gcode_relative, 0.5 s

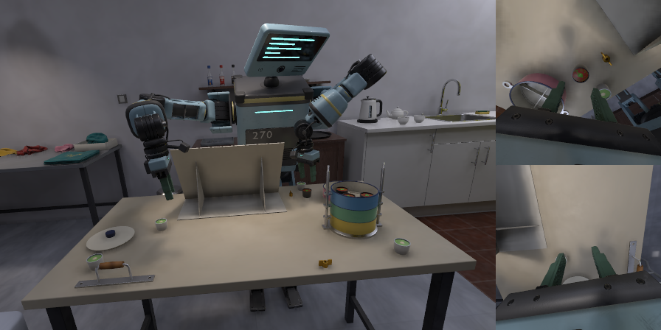R 561 -398 986, -2 14 -99, 99 14 0, 50. L 305 114 911, -8 13 -99, -86 -51 0, 50. Base. Camera 1328 -186 1287, -96 5 -29, 6 100 -5

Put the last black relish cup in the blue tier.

T2 G91 G1 X-0.2 Y-2.0 Z-17.7 A0.0 B0.0 C-0.2 S62.1
